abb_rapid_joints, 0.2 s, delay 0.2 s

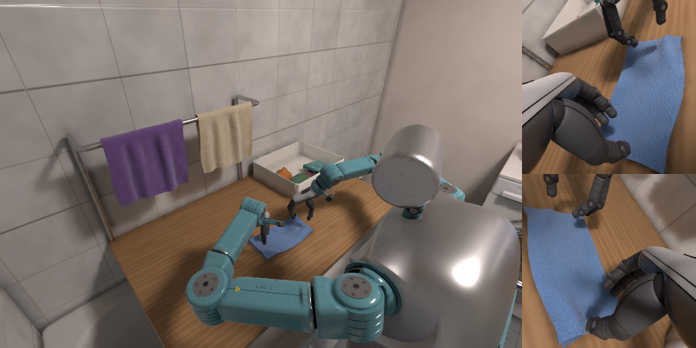R joints 97 43 -85 118 64 -65 48, 509 -91 65, -8 3 -100, 84 54 -5, 44, tips 15 18 125, 21 77 125, 4 76 125. L joints 92 43 -79 110 75 -62 21, 527 95 65, -8 -1 -100, -67 74 5, 36, tips 15 -21 124, 21 -72 125, 4 -72 125. Torso joints 186. Base. Camera 4 574 762, 64 -57 -51, -67 -74 -1
T_ROB_R: MoveAbsJ [96.9,43.3,-85.2,118.5,63.5,-65.4,48.0], vmax, fine, tool0;
T_ROB_R: g_MoveTo 43.9;
T_ROB_R: Set_thumb [15.1,17.5,124.6];
T_ROB_R: Set_index [21.4,76.5,125.4];
T_ROB_R: Set_middle [4.2,76.4,125.4];
T_ROB_L: MoveAbsJ [92.4,43.0,-79.0,109.6,75.1,-61.9,21.0], vmax, fine, tool0;
T_ROB_L: g_MoveTo 36.3;
T_ROB_L: Set_thumb [15.1,-21.0,124.3];
T_ROB_L: Set_index [21.1,-72.3,125.3];
T_ROB_L: Set_middle [3.9,-72.4,125.3];
Set_torso [185.7];
Set_base [0.0,0.0,0.0];

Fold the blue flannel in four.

T_ROB_R: MoveAbsJ [98.4,48.8,-83.3,120.9,67.3,-61.5,36.9], vmax, fine, tool0;
T_ROB_R: g_MoveTo 45.9;
T_ROB_R: Set_thumb [15.2,16.6,124.6];
T_ROB_R: Set_index [21.4,77.2,125.4];
T_ROB_R: Set_middle [4.2,77.0,125.4];
T_ROB_L: MoveAbsJ [94.3,50.8,-77.0,112.1,81.9,-57.8,8.4], vmax, fine, tool0;
T_ROB_L: g_MoveTo 36.1;
T_ROB_L: Set_thumb [15.2,-20.7,123.8];
T_ROB_L: Set_index [21.1,-72.2,125.3];
T_ROB_L: Set_middle [4.0,-72.4,124.6];
Set_torso [184.6];
Set_base [0.0,-0.2,0.0];
